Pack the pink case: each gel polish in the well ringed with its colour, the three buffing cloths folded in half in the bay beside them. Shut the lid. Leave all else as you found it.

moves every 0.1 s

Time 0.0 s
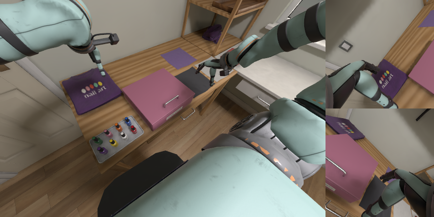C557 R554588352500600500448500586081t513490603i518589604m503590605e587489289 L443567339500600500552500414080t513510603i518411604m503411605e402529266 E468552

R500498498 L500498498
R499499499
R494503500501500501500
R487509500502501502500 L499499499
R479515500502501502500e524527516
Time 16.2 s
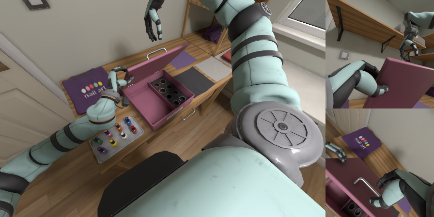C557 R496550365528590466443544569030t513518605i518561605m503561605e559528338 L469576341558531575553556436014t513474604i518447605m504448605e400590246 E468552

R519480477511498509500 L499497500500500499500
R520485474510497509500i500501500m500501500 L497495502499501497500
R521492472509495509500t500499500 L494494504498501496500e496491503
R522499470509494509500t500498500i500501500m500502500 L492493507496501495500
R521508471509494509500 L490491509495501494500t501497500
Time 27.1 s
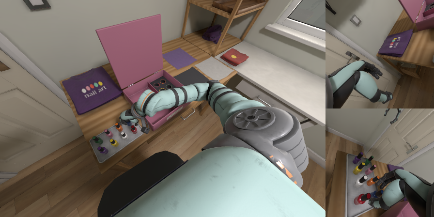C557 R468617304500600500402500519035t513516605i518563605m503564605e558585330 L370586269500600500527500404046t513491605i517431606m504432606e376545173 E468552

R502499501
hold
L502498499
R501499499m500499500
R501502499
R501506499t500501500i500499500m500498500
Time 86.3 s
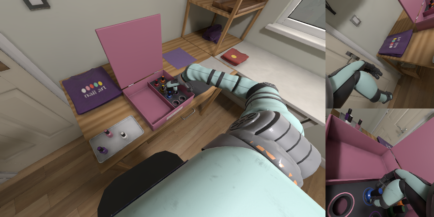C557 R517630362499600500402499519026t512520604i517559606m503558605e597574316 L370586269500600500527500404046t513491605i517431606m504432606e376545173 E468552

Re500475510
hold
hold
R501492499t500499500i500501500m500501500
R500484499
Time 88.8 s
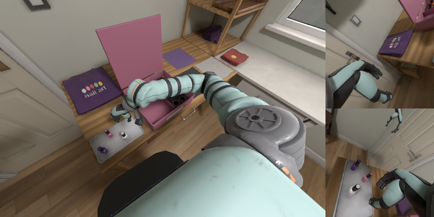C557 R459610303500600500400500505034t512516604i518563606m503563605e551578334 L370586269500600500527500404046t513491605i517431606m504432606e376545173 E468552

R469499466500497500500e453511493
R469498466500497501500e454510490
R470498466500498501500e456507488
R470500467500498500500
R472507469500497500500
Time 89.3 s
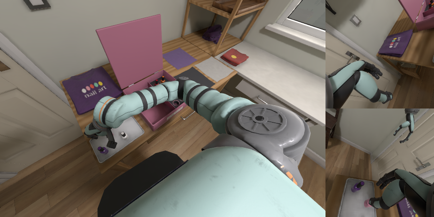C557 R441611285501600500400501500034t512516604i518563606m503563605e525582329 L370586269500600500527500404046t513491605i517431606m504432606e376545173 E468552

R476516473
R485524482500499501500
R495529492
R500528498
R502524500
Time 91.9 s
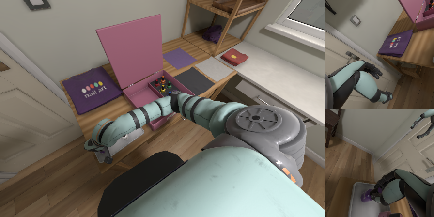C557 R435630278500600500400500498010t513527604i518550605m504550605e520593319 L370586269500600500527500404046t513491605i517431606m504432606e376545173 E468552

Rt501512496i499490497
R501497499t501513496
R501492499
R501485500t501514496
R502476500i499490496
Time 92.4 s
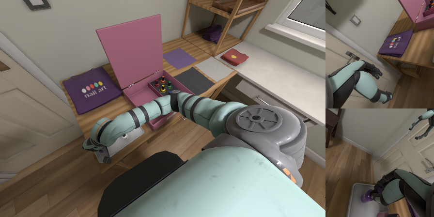C557 R435627278500600500400500498010t513527604i518550606m503550605e520592320 L370586269500600500527500404046t513491605i517431606m504432606e376545173 E468552

R502469499
R501461500t502515495
R503456502t502517494i499489496m500495498
R510458509
R519466517
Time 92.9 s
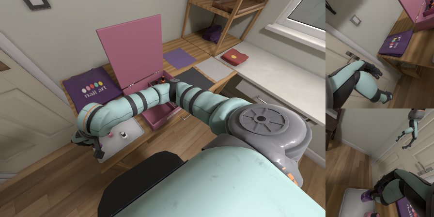C557 R437607280500600500400500498010t513527604i519550605m503550605e517581326 L370586269500600500527500404046t513491605i517431606m504432606e376545173 E468552

R527480525500501500500t503516494
R532492531499503500500
R534497533499503500500
R534499534500502500500e546500510
R534500533501502499500e547499507
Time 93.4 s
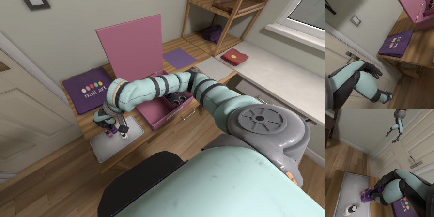C557 R453601296499600500400499502010t513528604i519550606m503550605e538577334 L370586269500600500527500404046t513491605i517431606m504432606e376545173 E468552

R533500533501502499500e546496504
R533499533500502500500
R534499533500502500500
R534499533500502499500
R533499533500503499500
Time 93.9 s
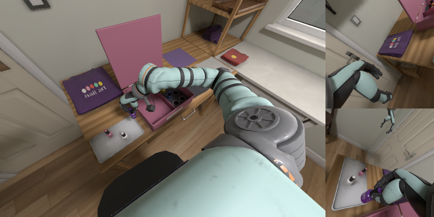C557 R471602315500600500400500506010t513528604i519550606m503549605e564573334 L370586269500600500527500404046t513491605i517431606m504432606e376545173 E468552

R533499533t502516495i498488495m501494497
R533499533500502500500e539489488
R533499532500502500500e536489487
R533499532501502500500e533486487
R533499533501503500500e529485487
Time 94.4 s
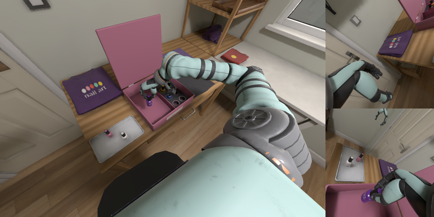C557 R489602333499600500400499510010t513527605i517550605m503549605e585565328 L370586269500600500527500404046t513491605i517431606m504432606e376545173 E468552

R533499533500503499500e525485487
R533499533500502499500
R533498533500502500500
R533499532500502500500
R533499532501502499500
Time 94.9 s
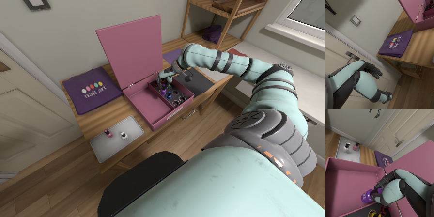C557 R507602352499600499401499514010t513527605i517550605m503549605e597557321 L369586269500600500527500404046t513491605i517431606m504432606e376545173 E468552

R533499532501502499500
R533500532500503500500
R531505531500503500500
R529513528501502499500m500496498
R521522519501501499500
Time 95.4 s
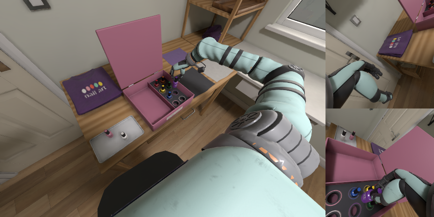C557 R525605369500600500402500518010t513527605i517550605m503549605e601557317 L369586269500600500527500404046t513491605i517431606m504432606e376545173 E468552

R512528510
R505526504
R501522500
R500517499
R500511499
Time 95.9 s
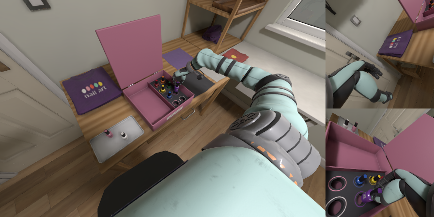C557 R528619372500600500402500519010t513527605i517550605m503549605e599565317 L369586269500600500527500404046t513491605i517431606m504432606e376545173 E468552

R500505499
hold
hold
hold
R501500498499500501500
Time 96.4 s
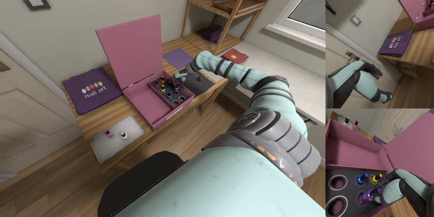C557 R528621372500600500402500519010t513527605i517550605m503549605e599566317 L369586269500600500527500404046t513491605i517431606m504432606e376545173 E468552

R502503498498500501500
R501505498498500501500
R501506499
R501508499
R500510499
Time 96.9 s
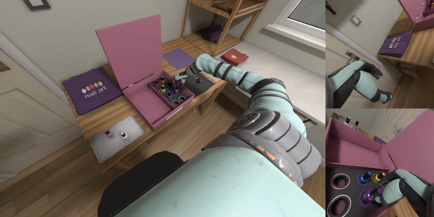C557 R528625372499600497402499519010t513527605i517550605m503549605e598569316 L369586269500600500527500404046t513491605i517431606m504432606e376545173 E468552

R500510499
R501510499
R501508499
R500505499t501513496i500491497m501497499
Rt500504499i500497499m500499500
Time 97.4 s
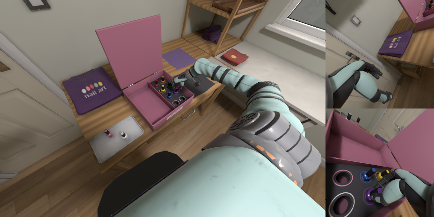C557 R528630372499600497402499519010t513527605i518550605m503549605e597572316 L369586269500600500527500404046t513491605i517431606m504432606e376545173 E468552

Rt500499500i500501500m500501500
R501499499t500499500i499501500m500501500
Rt500498500i499502500m500502500
Rt500498500i500502500m500502500
Rt500495500i500506500m500506500
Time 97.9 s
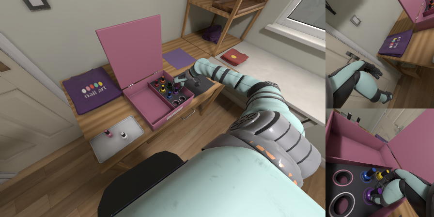C557 R528630372499600497402499519016t513524605i517553606m503552605e597572316 L369586269500600500527500404046t513491605i517431606m504432606e376545173 E468552

Ri500506500m500507500
hold
hold
Ri501501500
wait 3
R500492499t500499500i500501500m500501500
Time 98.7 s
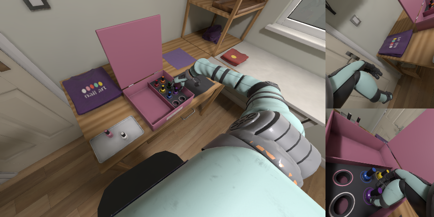C557 R528630372499600497402499519026t513520605i518559606m503559605e597572316 L369586269500600500527500404046t513491605i517431606m504432606e376545173 E468552

R500484499
R500476499
R499470498
R493465493
R485464487t500498500i500502500m500502500
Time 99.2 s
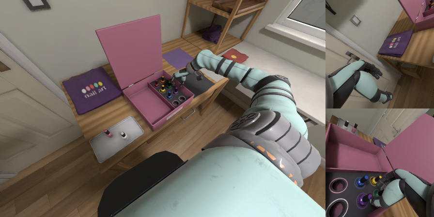C557 R527617371499600498402499519028t512519605i518560606m503560605e600564317 L369586269500600500527500404046t513491605i517431606m504432606e376545173 E468552

R475475479500499500500t500497500i500503500m500503500
R468488473500498500500
R465495470
R464498470500499500500
R464499470500498501500
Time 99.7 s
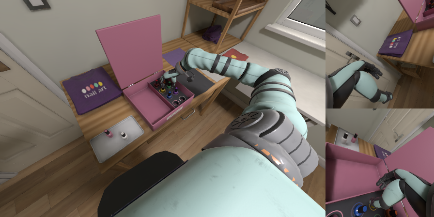C557 R509610357500600498401500517033t512517605i518563606m503562605e596562320 L369586269500600500527500404046t513491605i517431606m504432606e376545173 E468552

R465498470500498501500
R465498470
R464498470500499500500e476518512
R464499470500498500500
R465499470
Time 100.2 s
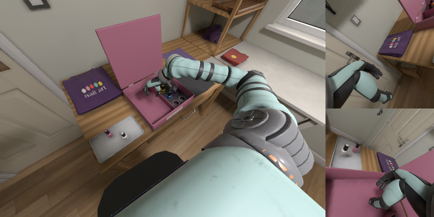C557 R489610341500600498401500514033t512517605i518563606m503562605e584570327 L370586269500600500527500404046t513491605i517431606m504432606e376545173 E468552

R465498470500498501500
R465498470
R465498470501499500500
R466499470501499500500
R465499470500498500500e459515503
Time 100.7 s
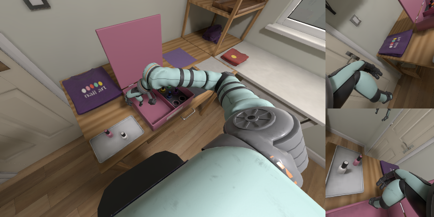C557 R469610325500600500401500512033t512517605i518563606m503562605e565577332 L370586269500600500527500404046t513491605i517431606m504432606e376545173 E468552

R465498471
R466498471500499501500
R466499470500498501500
R465499470
R466500471501499500500
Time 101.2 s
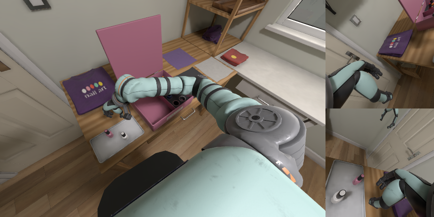C557 R449610309500600499400500509033t512517605i518563606m503562605e540582332 L370586269500600500527500404046t513491605i517431606m504432606e376545173 E468552

R468507472501498500500
R472515476
R483524485
R494529493
R501528498
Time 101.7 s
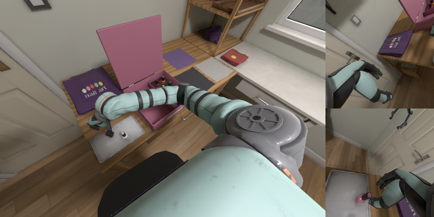C557 R437621299501600500400501507033t512517605i518563606m503562605e527589326 L370586269500600500527500404046t513491605i517431606m504432606e376545173 E468552

R502523500
R502517500
R501512500
R501506499
hold
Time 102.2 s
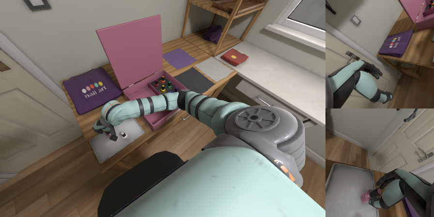C557 R436630298501600500400501507033t512517605i518563606m503562605e529593323 L370586269500600500527500404046t513491605i517431606m504432606e376545173 E468552

hold
Rt500504500i500496500m501497500
Rt500506500i500494500m501495500
R501498500t500506500i500494500m500495500
Rt500506500i500494500m500495500
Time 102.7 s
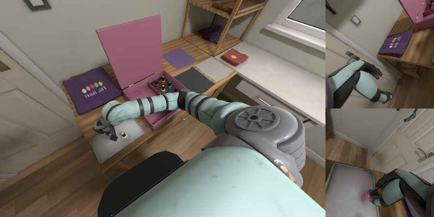C557 R436630299500600500400500507022t512522605i518557606m504558605e529593323 L370586269500600500527500404046t513491605i517431606m504432606e376545173 E468552

Rt500505500i500494500m500495500
Rt500504500i500494500m500495500
Rt500505500i500493500m500495500
Rt500503500i500493500m500495500
Rt500500499i500499499m500495500
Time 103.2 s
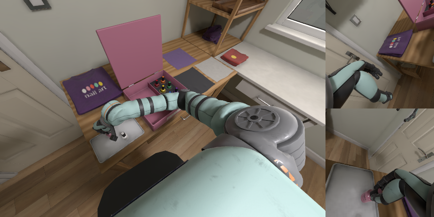C557 R436630299500600500400500507012t512525605i518550607m504551606e529593323 L370586269500600500527500404046t513491605i517431606m504432606e376545173 E468552

Rt501506498i499495498m500499499
Rt501513496i499492497m500499498
Rt502519494i499489496m500497498
Rt502517495i499489496
Ri499488496m500495498
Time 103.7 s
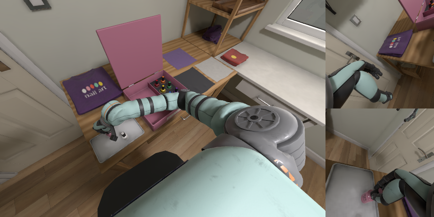C557 R436630299500600500400500507010t512528604i518549606m503551605e529593323 L370586269500600500527500404046t513491605i517431606m504432606e376545173 E468552

hold
Rt502516495
Ri499488495
R501498500t502517494
R501492500i499487495
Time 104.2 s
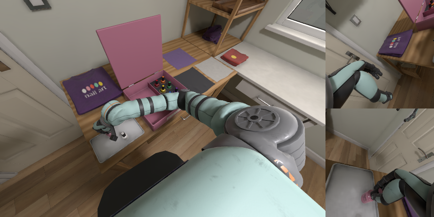C557 R436630299501600500400501507010t512527605i518549606m503551605e529593323 L370586269500600500527500404046t513491605i517431606m504432606e376545173 E468552

R502485500m501494498
R502477500
R501470500t502515495i499492497
R501463499t502512497i499494498m500495498
R503458500t502514495i499492497m500494497
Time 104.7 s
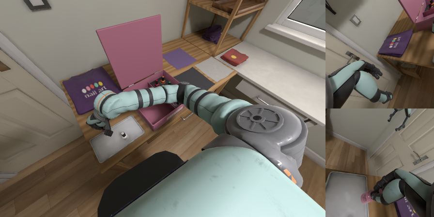C557 R437614299500600500400500507009t512528605i519547606m503551606e526587327 L370586269500600500527500404046t513491605i517431606m504432606e376545173 E468552

R510459505t503516495m500493497e500480513
R519464510t503517494i498490496
R529477516
R537489520
R540497522
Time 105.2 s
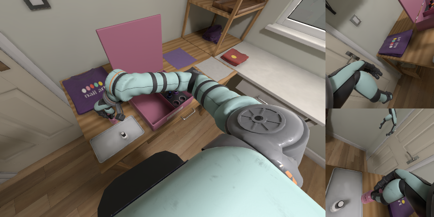C557 R450601306500600500400500507009t512528605i517547606m503551605e536578334 L370586269500600500527500404046t513491605i517431606m504432606e376545173 E468552

R540499522
R540499522500501500500e547498501
R540500522e547497498
R540500522e547494496
R540499523e546491493
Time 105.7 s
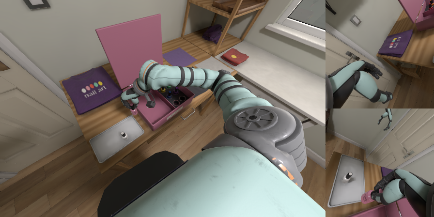C557 R472601318499600500400499508009t512528605i517547606m503551605e563575334 L370586269500600500527500404046t513491605i517431606m504432606e376545173 E468552

R539499523
R539499522500501499500
R539499521t502514495i500491497
R539499521t501513496i500492497m501494497
R539499522t501512496i499493497
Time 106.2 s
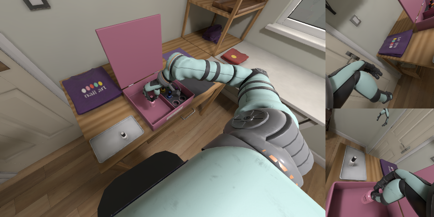C557 R493601331500600500400500509009t512528605i518547606m503551605e587567326 L370586269500600500527500404046t513491605i517431606m504432606e376545173 E468552

R539499522e534483480
R539499522500501500500t501513496i499492497
R539499521t502515495
R539499521t502517494i499490496m501493497
R538500522
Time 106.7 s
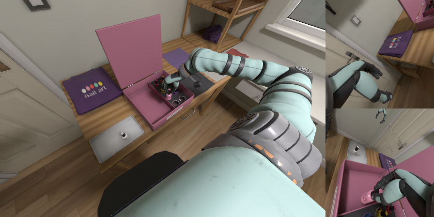C557 R515602343499600500400499510009t512528604i518547605m503551605e604555315 L369586269500600500527500404046t513491605i517431606m504432606e376545173 E468552

R536507521
R533515518e510503487
R524522512e507513490
R513527506e502518495
R505526502e498521498
